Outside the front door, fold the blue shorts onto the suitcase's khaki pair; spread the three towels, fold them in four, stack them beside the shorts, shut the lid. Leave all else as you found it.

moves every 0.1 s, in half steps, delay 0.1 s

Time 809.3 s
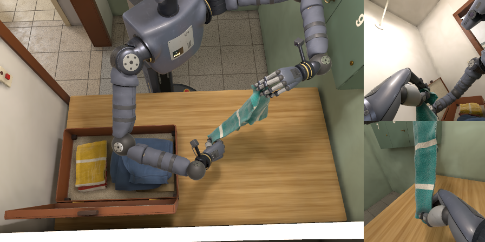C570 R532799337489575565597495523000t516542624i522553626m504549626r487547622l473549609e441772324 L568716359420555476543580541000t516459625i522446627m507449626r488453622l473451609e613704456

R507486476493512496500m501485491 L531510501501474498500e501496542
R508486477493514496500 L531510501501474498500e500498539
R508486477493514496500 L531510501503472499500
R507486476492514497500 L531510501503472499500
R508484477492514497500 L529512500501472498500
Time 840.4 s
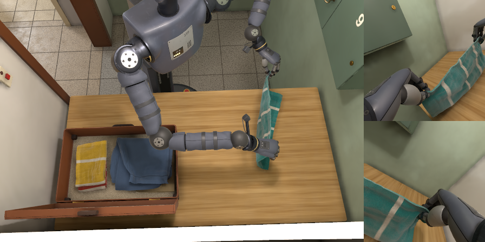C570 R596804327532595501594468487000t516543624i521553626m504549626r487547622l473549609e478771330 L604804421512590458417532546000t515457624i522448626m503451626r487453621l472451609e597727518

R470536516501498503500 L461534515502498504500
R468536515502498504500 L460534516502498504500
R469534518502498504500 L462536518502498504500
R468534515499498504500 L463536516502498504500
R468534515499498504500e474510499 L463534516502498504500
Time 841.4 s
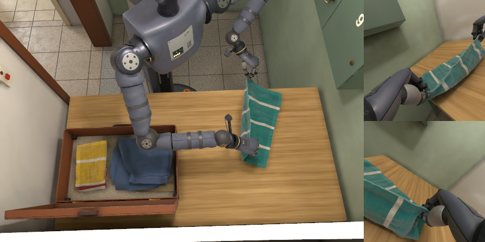C570 R579823336525597503596475490000t516543624i521553626m504549626r487547622l473549609e463780331 L584823429507592462414525544000t515457624i522448626m503451626r487453621l472451609e601741511

R468536519501498503500 L463534519501498503500
R468534519501498503500 L462534520502498504500
R468534522501498503500 L462534520
R468532519501498503500 L462532520503500502500
R468532519501498503500 L462532520502498504500
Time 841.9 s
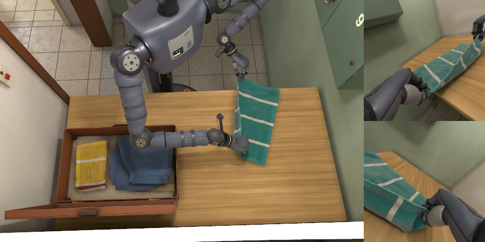C570 R570832341523597503597478492000t516543624i521553626m504549626r487547622l473549609e456784334 L573832435506593463412522543000t515457624i522448626m503451626r487453621l472451609e600751507

R469532520501498503500 L462532520
R472532520 L462532520500498500500
R477526516500498500500 L470526516500498500500
R482518512500498500500 L479518513
L488508507500498500500
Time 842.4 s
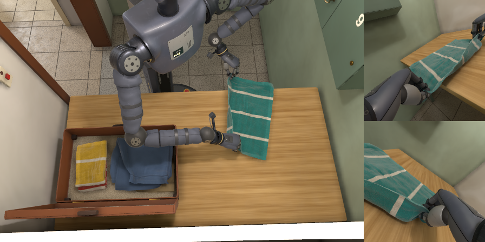C570 R562841346521598504598479493000t516543624i521553626m504549626r487547622l473549609e449787337 L563841440505593463411521542000t515457624i522448626m503451626r487453621l472451609e597761504

R499504502
hold
R500500500
hold
hold
R494500501
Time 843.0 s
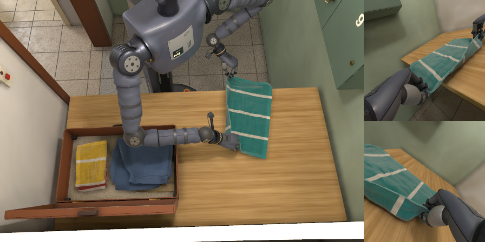C570 R561842347521598504598479494000t516543624i521553626m504549626r487547622l473549609e449787337 L562842441505593463411521541000t515457624i522448626m503451626r487453621l472451609e596763504

R488500504500504500500 L501500503
R478500507500506500500 L501500506
R472500510500508500500 L500500507
R469500510500510500500 L500500507
R470500509500510500500 L500500507
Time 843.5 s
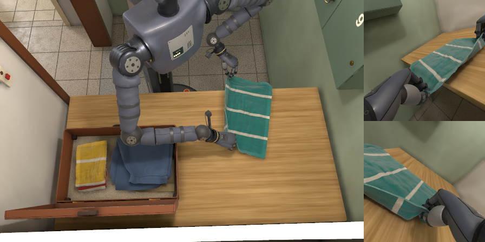C570 R557842348521598503597479490000t516543624i521553626m504549626r487547622l473549609e444789339 L562842442505593463411521541000t515457624i522448626m503451626r487453621l472451609e596762504

R470500509500508500500 L500500507
R472500510500508500500 L501500506
R472500505499510502500
R476500500499510502500 L498500499
R482500490 L497500491
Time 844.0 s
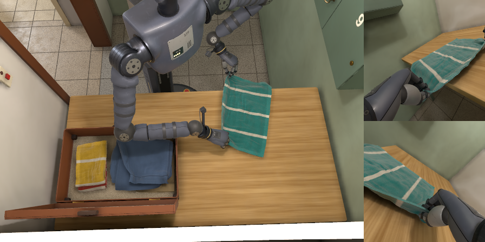C570 R549842350521598501596479481000t516543624i521553626m504549626r487547622l473549609e436792345 L562842443505593463411521541000t515457624i522448626m503451626r487453621l472451609e596762505

R488502482 L496500481e504512483
R493502474501500498500 L497500472
R496500471 L497500469
R497500469 L497500469
R494500469 L496500471499500497500
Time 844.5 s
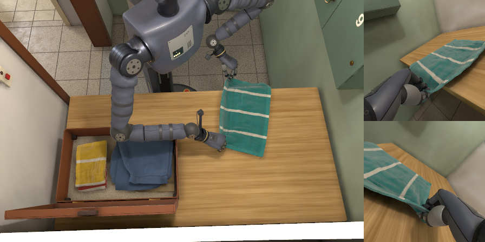C570 R546842345522598501595478479000t516543624i521553626m504549626r487547622l473549609e432790343 L562842438505593463411521541000t515457624i522448626m503451626r487453621l472451609e597765501

R494500469 L496500471
R497500469498500499500 L494500469
R497502469 L497500469
R494502469 L497500469
R496500471501500498500 L497500469
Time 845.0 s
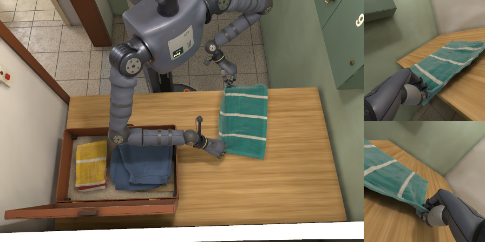C570 R545842337523597500595478479000t516543624i521553626m504549626r487547622l473549609e432787339 L560842429506593463411522541000t515457624i522448626m503451626r487453621l472451609e596770497

R494500469 L497502469498500499500
R494500469501502498500 L499502470
R494502469 L499502470
R496502471498502499500 L499502470501500498500e500516471
R496500471e500484483 L497500469
